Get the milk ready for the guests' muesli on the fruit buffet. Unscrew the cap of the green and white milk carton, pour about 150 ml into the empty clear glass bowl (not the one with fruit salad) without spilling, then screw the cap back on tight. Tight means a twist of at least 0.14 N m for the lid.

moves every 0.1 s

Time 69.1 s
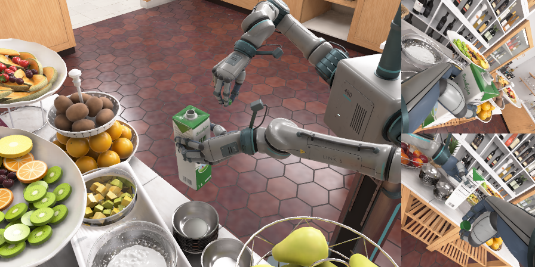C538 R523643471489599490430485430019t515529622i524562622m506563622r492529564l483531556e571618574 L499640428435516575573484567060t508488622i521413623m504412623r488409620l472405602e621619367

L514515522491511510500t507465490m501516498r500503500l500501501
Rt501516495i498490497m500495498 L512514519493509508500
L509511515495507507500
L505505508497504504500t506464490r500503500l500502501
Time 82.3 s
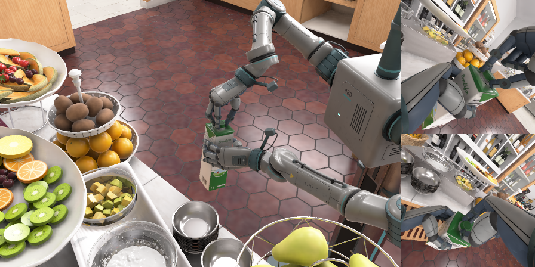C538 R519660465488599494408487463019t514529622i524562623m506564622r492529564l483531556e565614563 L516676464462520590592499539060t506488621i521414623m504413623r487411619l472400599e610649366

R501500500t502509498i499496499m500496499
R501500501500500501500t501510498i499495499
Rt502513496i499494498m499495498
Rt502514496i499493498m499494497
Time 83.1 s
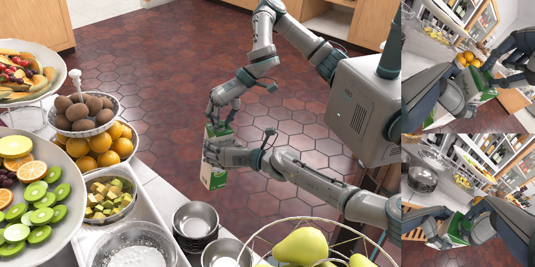C538 R519660465488599494407487465019t515530622i524563623m506564622r492529564l483531556e565613562 L516676463461520590592499540060t506488621i521414623m504413623r487411619l472400599e610649366

hold
Rt503521492
Rt503520493i498487497m499490496
hold
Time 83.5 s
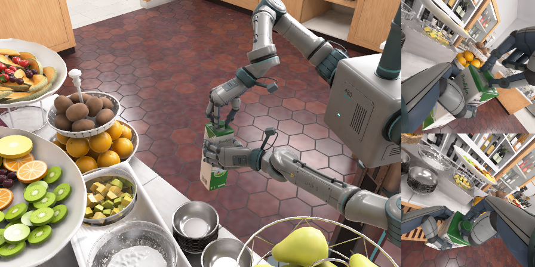C538 R519660465488599494407486465019t515529622i524563623m506564622r492529564l483531556e565613562 L516676463461520590592499540060t506488621i521414623m504413623r487411619l472400599e610649366

hold
R501500501497521499500t502517494i498490497m500491496e497491484 L501498500501492501500
R500500501495541497500t502515495i498491498m500492497 L502498501502485501500
R500500500494549497500t502514496m500493497 L503498501502482501500
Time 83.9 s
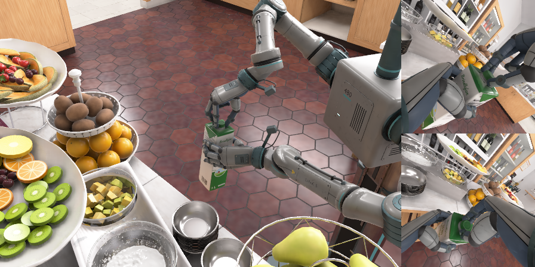C538 R519660465489599494401488494019t515529622i524562623m506564622r492529564l483531556e564609556 L516676464452518586587499549060t506488621i521414623m504413623r487411619l472400599e608649367

R501500501495550498500t502513496i498492498 L503498501502482501500e484505512
R501500502495549498500m500494498 L503499501502483501500
R501500502495550498500t502513496i498493498 L502499502502482501500
R501500502495550498500m500495498 L502499502502482501500
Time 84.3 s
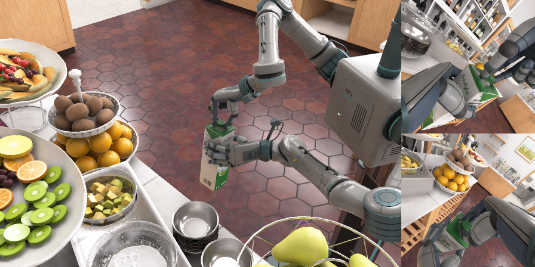C538 R519660465488599494424495564020t515528622i524562623m506563622r492529564l483531556e563601536 L516676464430515570571499571060t506488621i521414623m504413623r488411619l472400599e600651373

R501500502495548497500t502514496e498502463 L502499502502482501500
R501501502495549497500t502515495 L502499501502482501500
R502500502495545498500 L501499502502483501500
R502499502497528499500t502516495m500495498 L501498501502489501500
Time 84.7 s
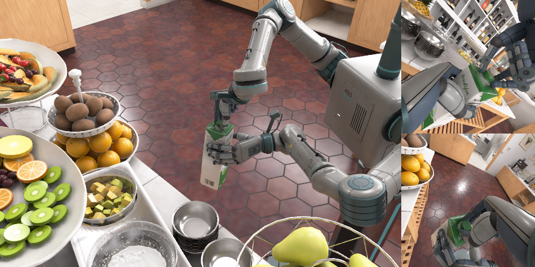C538 R519660466488599494485504599020t515528622i524561623m506563622r492529564l483531556e563602521 L516676464415512550550497586060t506489621i521414623m504413623r488411619l472400599e590651383

Rt502517495i499492498m500494498
R502499501500501500500t503518495 Lt508463490
hold
R500500500t503517495
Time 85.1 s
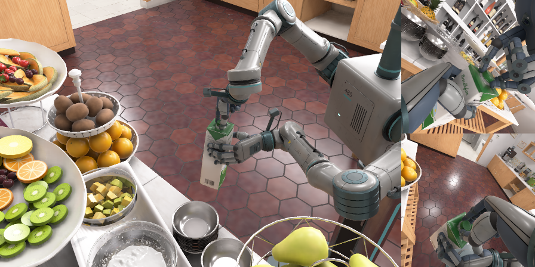C538 R519660466488599494494505600019t515528622i524561623m506563622r492529564l483531556e562602520 L517676464413511547547497588060t506489621i521415623m504413623r488411619l472400599e589650385

Rt502516495
Rt502515495i498493498m500495498
hold
Rt502516495
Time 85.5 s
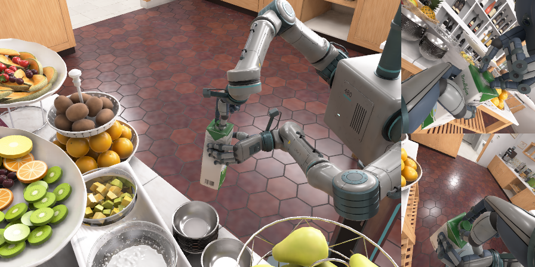C538 R519660466488599494493505600020t515528622i524562623m506563622r492529564l483531556e562602520 L516676464413512548548497588060t506489621i521415623m504413623r488411619l472400599e589650385

Rt503519494i498491498m500493497
Rt503521493i498490498m500492497
Ri498489497
Rt502519494i499491498m500493497
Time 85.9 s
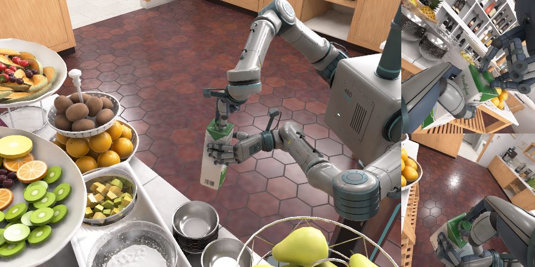C538 R519660466488599494493505600019t515528622i523561623m506563622r492529564l483531556e562602520 L516676464413512548548497588060t506488621i521415623m504413623r488411619l472400599e589650385

Rt502516495i499492498m500494498
Rt501508498i499496499m500497499r500500499
R501499501500499500500t500499500i499500500m500501500r500500501l501500500
Rt500498500i500503500m500502500r499500500l499500500
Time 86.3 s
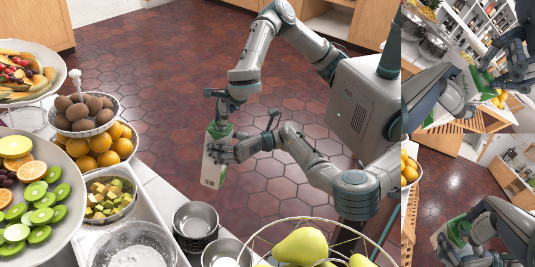C538 R519660466488599494492505600021t515526623i523561623m507563622r492529564l483531556e562602520 L516676464413512548547497588060t506488621i521415623m504413623r488411619l472400599e589650385

R501499500500499500500t500497499i500505500m500505500r500500499l499500500 L501498500500501500500
R501499499502486501500t500492499i500515500m500510500r500500503l500500504 L500498499499505500500
R501500498504467502500t500492499i500512500m500509501r500499506l501500505 L500498498498512499500
R502499498505455502500t500497500i500507500m500506501r499501509l500501509 L500498498498516499500
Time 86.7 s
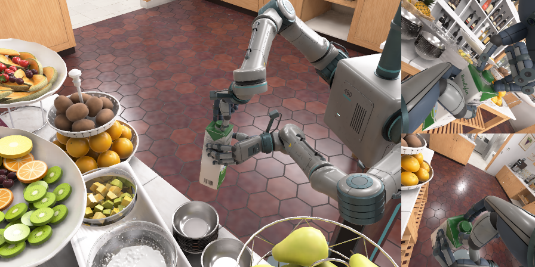C538 R519660466488599494469502595039t515519622i523574623m507572622r492529568l482531559e563601524 L516676464417513554555497584060t507488621i521414623m504413623r488411619l472400599e592651381

R502499498506451503500m500503501r499502507l500500507 L501498498498518499500
R501499499505452503500r500502505l500501507 L501498499498518499500
R500500499505451502500r500501503l500501506 L499498498498518499500
R500500499506451503500t500501500r500501503l500501503e499515546 L499498498498518499500
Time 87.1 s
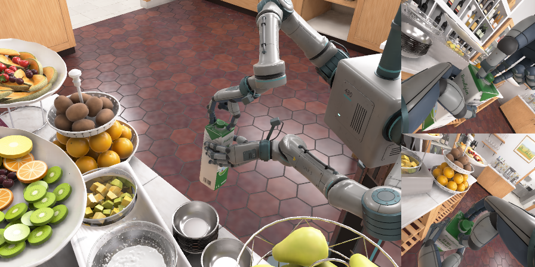C538 R519660465489599494413493550041t515519622i523575623m507575623r491531576l482531568e564602540 L516676464434516574575498567060t507488621i521414623m504413623r488411619l472400599e602650372

R501499499506452503500l500501502 L499498498498518499500
R501500499505451502500l500501502 L499498498498518500500
R501500499505451502500 L499497498497518500500
R501500499505451502500 L499498498497518499500
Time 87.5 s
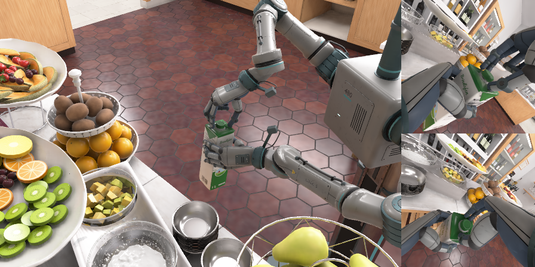C538 R519660464488599495403487477040t515520622i523575623m507575623r491531578l482532570e564611559 L516676463456519588590500544060t507488621i521414623m504413623r488411619l472400599e609649366

R501500499505453502500 L498497498498518499500
R500500499503465502500 L499498498499513499500
R499500500501484501500
R500500500
